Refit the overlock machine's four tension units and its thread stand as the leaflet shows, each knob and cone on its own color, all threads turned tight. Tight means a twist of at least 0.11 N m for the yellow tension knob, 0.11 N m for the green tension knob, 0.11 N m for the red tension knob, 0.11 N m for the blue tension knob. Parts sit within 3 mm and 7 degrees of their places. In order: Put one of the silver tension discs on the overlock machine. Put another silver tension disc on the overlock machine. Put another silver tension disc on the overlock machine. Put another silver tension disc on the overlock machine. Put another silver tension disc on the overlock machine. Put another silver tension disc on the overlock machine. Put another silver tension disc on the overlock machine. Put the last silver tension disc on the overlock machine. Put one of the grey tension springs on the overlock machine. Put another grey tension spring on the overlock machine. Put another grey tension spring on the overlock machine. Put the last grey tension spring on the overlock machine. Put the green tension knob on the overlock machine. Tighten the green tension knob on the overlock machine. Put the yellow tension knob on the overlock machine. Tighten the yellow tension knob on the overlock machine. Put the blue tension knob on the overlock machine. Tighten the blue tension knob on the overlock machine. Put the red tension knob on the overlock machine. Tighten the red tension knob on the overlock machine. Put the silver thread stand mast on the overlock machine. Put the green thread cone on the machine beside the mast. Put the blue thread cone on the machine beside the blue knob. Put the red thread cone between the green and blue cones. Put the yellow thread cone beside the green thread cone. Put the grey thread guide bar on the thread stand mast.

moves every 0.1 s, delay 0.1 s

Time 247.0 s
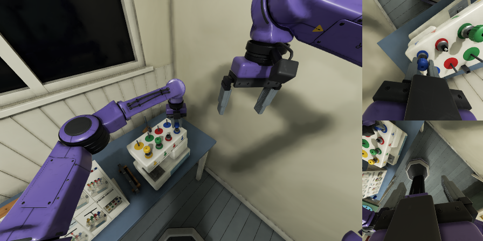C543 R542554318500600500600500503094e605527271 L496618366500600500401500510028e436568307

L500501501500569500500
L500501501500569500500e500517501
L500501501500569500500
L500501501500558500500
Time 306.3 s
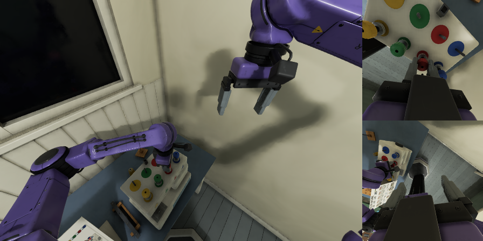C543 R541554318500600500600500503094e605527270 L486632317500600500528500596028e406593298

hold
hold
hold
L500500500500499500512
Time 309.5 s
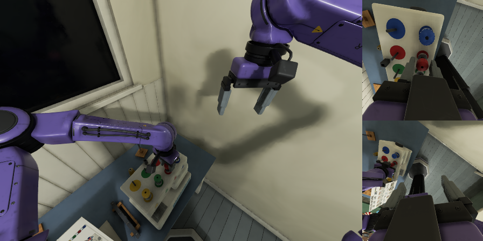C543 R541554318500600500600500503094e605527270 L487632317500600500591500458040e411548295

L500499500500428500500e512474491
L500499500500428500500
L500500500500428499500e515475490
L500500500500441500500
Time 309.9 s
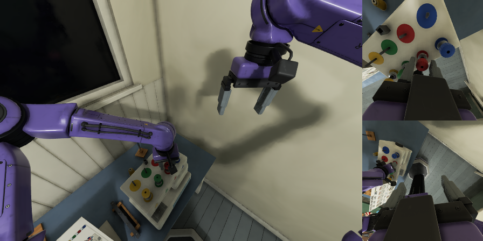C543 R541554318500600500600500503094e605527270 L487632317500600500592500539040e416539291

L500500500500463500500
L499499500500484500500
hold
L499500500500499500460
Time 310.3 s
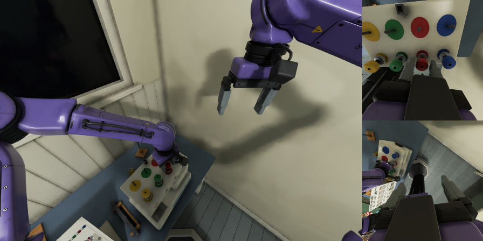C543 R541554318500600500600500503094e605527270 L486632317500600500574500567040e419535290

L500500500500500500500
hold
hold
L500500500
hold
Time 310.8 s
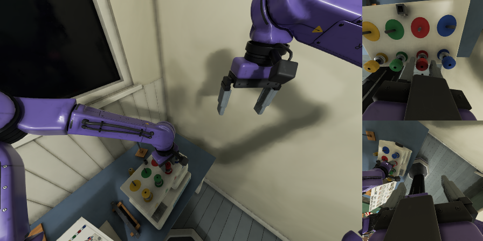C543 R541554318500600500600500503094e605527270 L486632317500600500574500567029e419535290

hold
hold
L500500501500513500500e494507503
L500500500500535500500
L500500500500556500500e483524510
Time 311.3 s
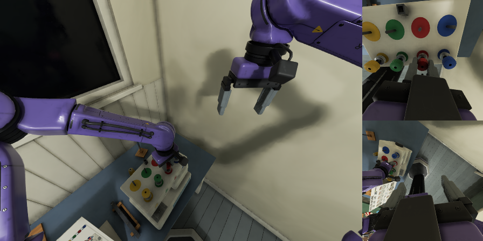C543 R541554318500600500600500503094e605527270 L486632317500600500578500562027e417537291

L500500500500567500500
L500500500500571500500e482529510
L500500500500572500500
L500500500500572500500e485529508
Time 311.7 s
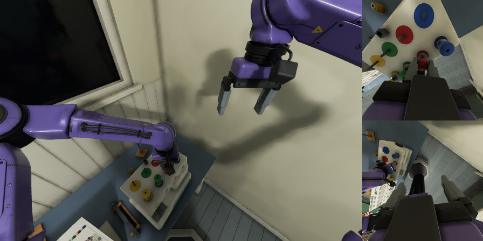C543 R541554318500600500600500503094e605527270 L486632316500600500600500492027e412546294

L500500500500572500500
L500500500500572500500e489529507
L500500501500572500500
L500500501500572500500e490528505
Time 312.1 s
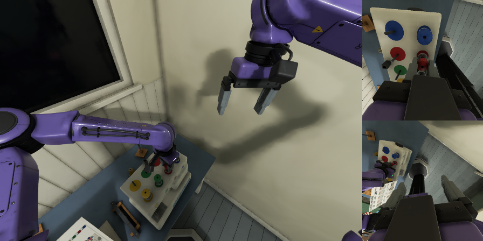C543 R541554318500600500600500503094e605527270 L486632316500600500561500421027e408555296

L500500501500572500500
L500500501500572500500e494526504
L500500501500572500500
L500500501500572500500e495526503
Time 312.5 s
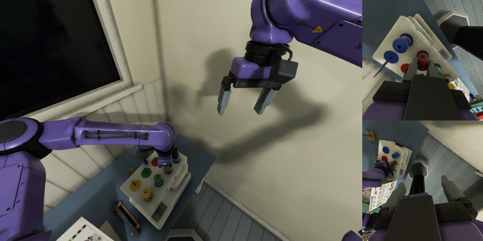C543 R541554318500600500600500503094e605527270 L487632316500600500483500401027e406563298

L500501501500572500500
L500501501500572500500e496526502
L500501501500572500500
L500501501500572500500e497526501
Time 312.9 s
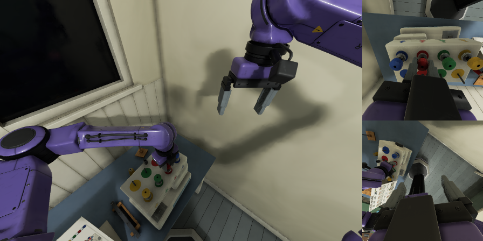C543 R541554318500600500600500503094e605527271 L487632317500600500416500446027e405571298

L500501501500572500500
L500501501500572500500e499524500
L500501501500572500500e500524500
L500501501500572500500
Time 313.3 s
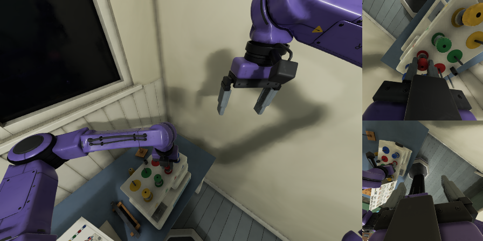C543 R541554318500600500600500503094e605527271 L487632316500600500403500526027e404579298

L500501501500572500500e501526499
L500501501500572500500
L500501501500572500500e504525499
L500501501500572500500
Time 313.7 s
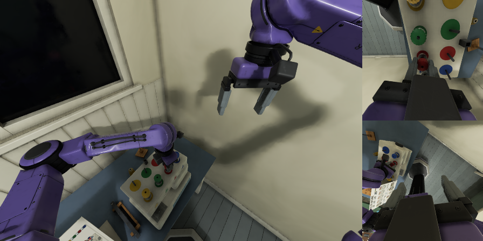C543 R541554318500600500600500503094e605527271 L486632316500600500454500589027e405587298

L500501501500572500500e505526498
L500501501500560500500
L500501501500538500500
hold
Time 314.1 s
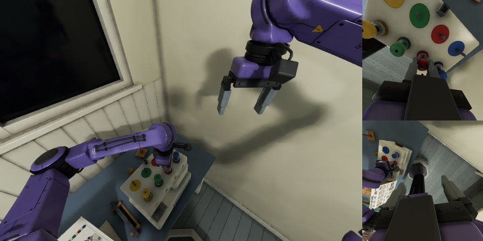C543 R541554318500600500600500503094e605527270 L486632317500600500528500596027e406593298

hold
hold
hold
L500501501500499500513
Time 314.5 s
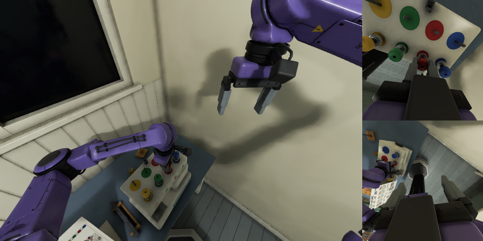C543 R541554318500600500600500503094e605527271 L486632317500600500536500593027e406594298

hold
hold
hold
L500499498500488500500
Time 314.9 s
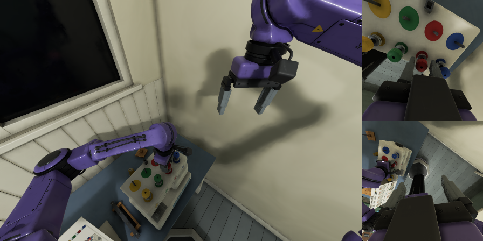C543 R541554318500600500600500503094e605527270 L486632317500600500536500593040e406594297

L500499499500466500500e497489501
L500500500500445500500
L500500500500432500500e497479502
L500500500500429500500
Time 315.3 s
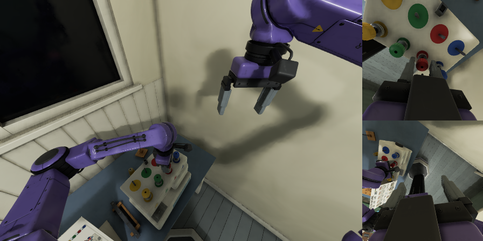C543 R541554318500600500600500503094e605527270 L486632317500600500497500600040e405589298

L500499499500428500500e496476501
L500499500500428500500
L500499500500428500500e499477501
L500500500500428500500
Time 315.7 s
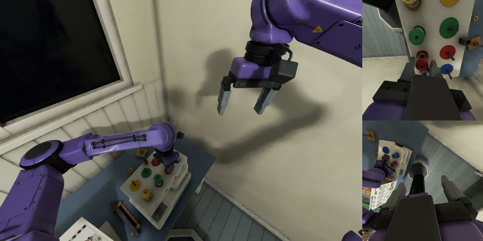C543 R541554318500600500600500503094e605527270 L486632316500600500424500565040e405580298

L500500500500428500500e500480500
L500500500500428500500
L500500500500428500500e500478499
L500500500500428500500e501479499
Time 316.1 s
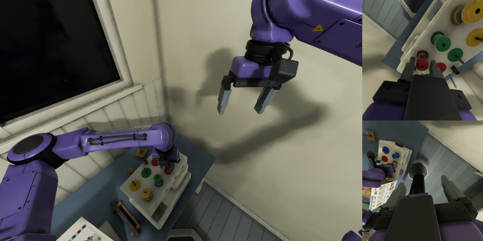C543 R541554318500600500600500503094e605527270 L486632317500600500401500488040e405573298

L500499500500428500500
L500499500500428500500e502477498
L500499500500428500500
L500500499500428500500e506477498
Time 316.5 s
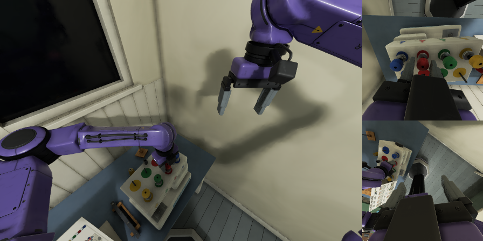C543 R541554318500600500600500503094e605527270 L486632317500600500442500419040e405566298

L500500499500428500500
L500500500500428500500e506477497
L500500500500428500500
L500500500499428500500e508477496
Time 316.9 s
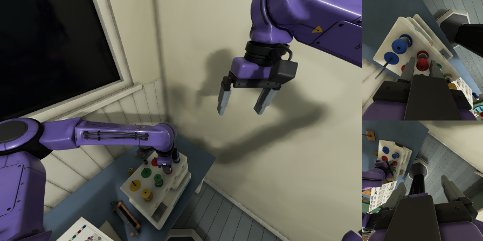C543 R541554318500600500600500503094e605527270 L486633317500600500521501402040e407557297

L500499500499428500500
L500499500500428500500e509478495
L500499500500428500500
L500500500500428500500e511475493
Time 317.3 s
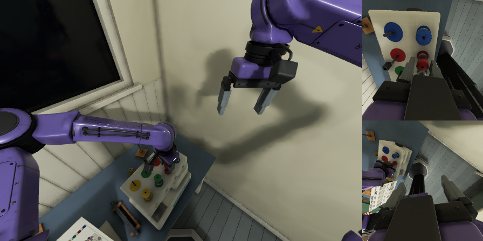C543 R541554318500600500600500503094e605527270 L487632317500600500586500449040e411549295

L499500500500428500500
L500500500500428500500e515473491
L500499500500428500500
L500499500500440500500e513479491
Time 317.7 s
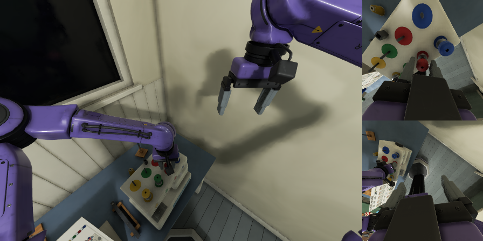C543 R541554318500600500600500503094e605527270 L486633317500600500596500529040e416540292

L500499500500462500500
hold
hold
L500500500500500500460
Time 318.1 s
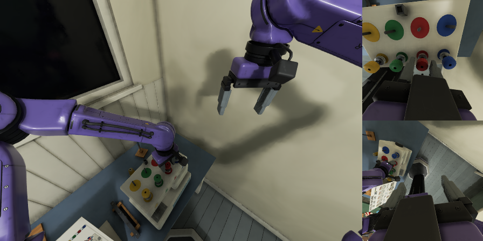C543 R541554318500600500600500503094e605527270 L486632317500600500574500567040e418536290

hold
hold
hold
L501500500500513499500
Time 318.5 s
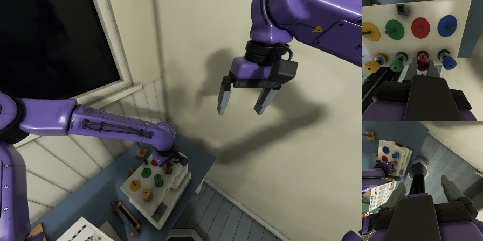C543 R541554318500600500600500503094e605527270 L486632317500600499574501567028e418536291

L501500500500535499500e489514506
L501500500500556499500
L500500500500567499500e482528510
L500500500500571499500
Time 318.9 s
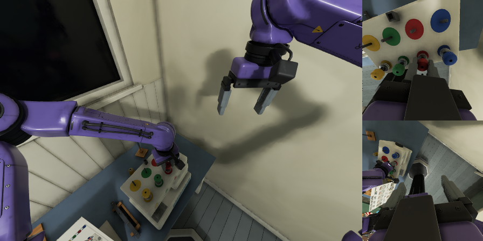C543 R541554318500600500600500503094e605527270 L486632316499600500594501533028e415541292

L500500500500572499500e483531509
L500500500500572499500
L500500500500572499500e487529507
L500500500500572499500e489528506
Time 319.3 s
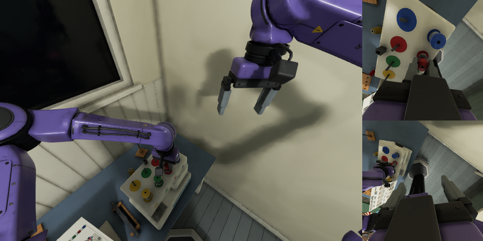C543 R541554318500600500600500503094e605527270 L486632316499600500588500453028e410550295

L500500500500572500500
L499500500500572500500e492527505
L499501500500572500500
L499501500500572500500e493529504
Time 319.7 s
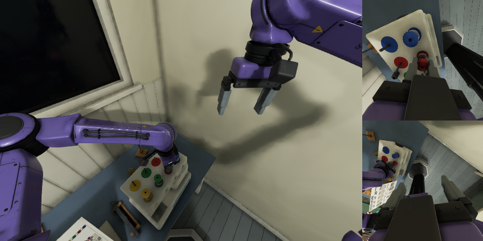C543 R541554318500600500600500503094e605527270 L487632316500600500525500403028e407559297

L499501501500572500500
L499501501500572500500e496526503
L499501501500572500500
L499501501500572500500e498524502
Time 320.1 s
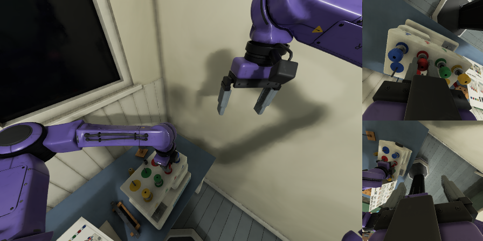C543 R541554318500600500600500503094e605527271 L487632316500600500445500416028e405567298

L499501501500572500500e497524501
L499501501500572500500
L499501501500572500500e499525501
L500501502500572500500
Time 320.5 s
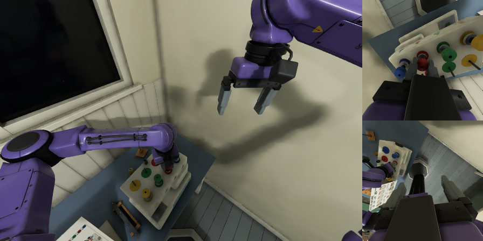C543 R541554318500600500600500503094e605527270 L486632316500600500401500484028e404575298

L500501502500572500500e500526500
L500501502500572500500
L500501502500572500500e503524500
L500501501500573500500e503525499
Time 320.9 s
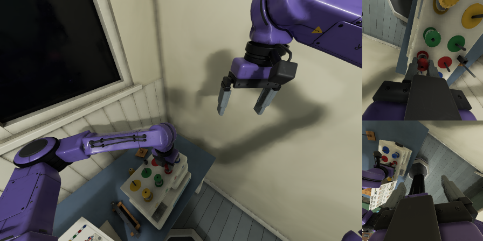C543 R541554318500600500600500503094e605527271 L486633317501600500422501562028e404583298

L500501501501573500500
L500501501501572500500e504525498
L501501501501572500500
L501501501501560500500e505522498
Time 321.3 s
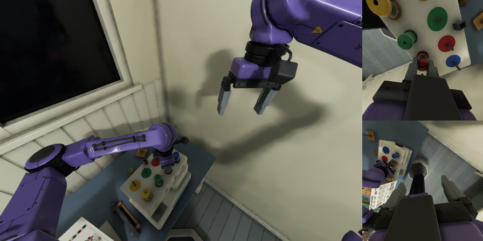C543 R541554318500600500600500503094e605527270 L486633316500600499493501600028e405591298

L501501501501538500500
hold
hold
hold
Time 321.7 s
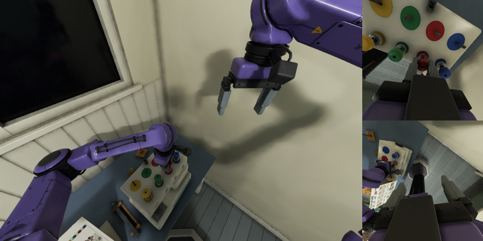C543 R541554318500600500600500503094e605527271 L486633317500600499536501593028e406594297

hold
L500501500501500500513
hold
L501501500
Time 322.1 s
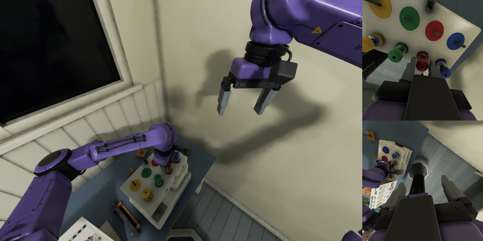C543 R541554318500600500600500503094e605527270 L486633317500600500536500593041e406594297

hold
L501499499500488500500
L500499500500467500500e496490501
L500500500500447500500
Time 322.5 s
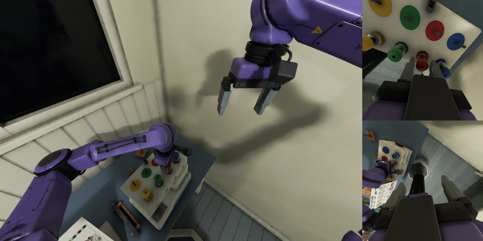C543 R541554318500600500600500503094e605527270 L487633317500600500525500597041e406593297

L500500500500435500500e496480502
L500500500500432500500
L500499500500431499500e497478501
L500500500500431500500
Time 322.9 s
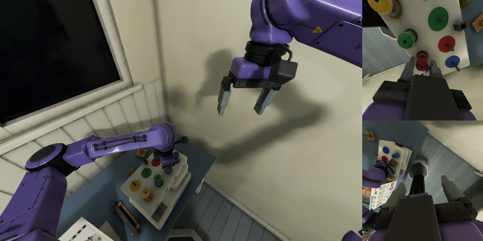C543 R541554318500600500600500503094e605527270 L487633317500600500452500588041e405586298

L500499500500431500500e499480501
L500500500500432500500
L500500500500432500500
L500500500500432500500e500479500
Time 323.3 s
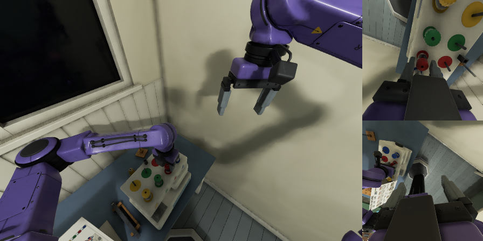C543 R541554318500600500600500503094e605527270 L487633317500600500404500527041e405579298

L500499500500431500500
L500499500500431500500e500480499
L500499500500431500500
L500500499500432500500e501478498
